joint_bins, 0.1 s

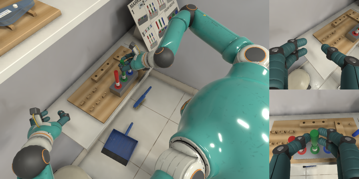R joints 113 42 -69 130 -138 102 4, 504 12 172, 80 12 -59, 17 -99 2, 12, tips 0 -15 146, 12 15 147, -12 14 147. L joints -8 83 56 121 -76 56 -98, 474 372 223, 70 -43 -57, -54 -84 -2, 29, tips 0 24 145, 12 -23 146, -12 -22 146. Torso joints 378. Base. Camera 64 391 790, 40 -41 -82, -73 -69 -2

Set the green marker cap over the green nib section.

130 129 123 128 127 125 132 0 128 128 128 128 128 128 128 128 128 128 128 128 128 128 128 128 59 128 128 128 128 128 128 128 128 128 128 128 128 128
